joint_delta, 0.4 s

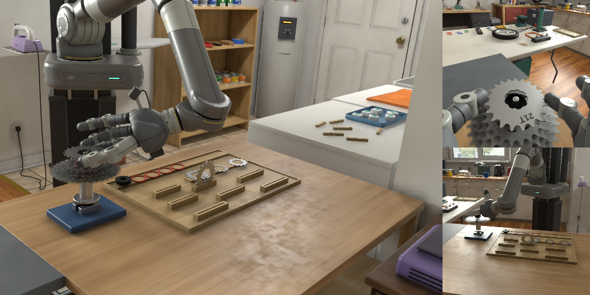R joints -31 60 -9 81 -83 105 -161, 622 9 158, -5 -94 -35, -100 5 1, 84, tips 0 -55 176, 30 94 176, 0 52 178, -30 94 176. Torso joints 785. Base. Camera 1655 -3 529, -91 27 -32, 26 96 7

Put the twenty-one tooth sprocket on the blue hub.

R502511502492503497503485t500509499i500500500m500485499r500500500 B500500500
